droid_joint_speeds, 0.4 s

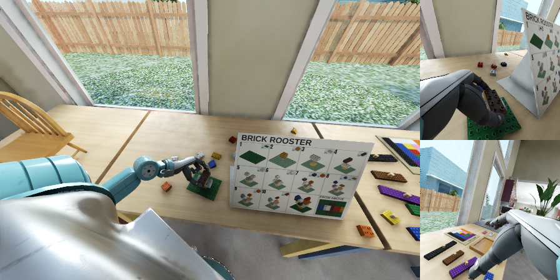R joints 32 3 15 117 -11 -65 36, 615 -383 274, 70 2 -71, 52 -69 50, 96, tips 15 -12 123, 21 106 124, 4 106 125. L joints -24 29 12 128 58 -44 28, 371 240 69, 16 -71 -69, -97 -23 1, 38, tips 15 -11 125, 15 -84 126, 6 -45 63. Torso joints 251. Base. Head 36 46. Camera 156 47 585, 56 41 -72, 59 -81 0

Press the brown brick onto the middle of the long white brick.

[0.00, 0.00, 0.00, 0.00, 0.00, 0.00, 0.00, 0.00, 0.000, 0.000, 0.000, 0.000, 0.000, 0.000, 0.000, 0.000, 0.000, 0.01, -0.01, -0.02, -0.03, 0.00, 0.02, -0.03, 0.76, 0.000, 0.000, 0.000, 0.000, 0.000, 0.000, 0.000, 0.000, 0.000, 0.000, 0.000, 0.000, 0.000, 0.00, 0.00]
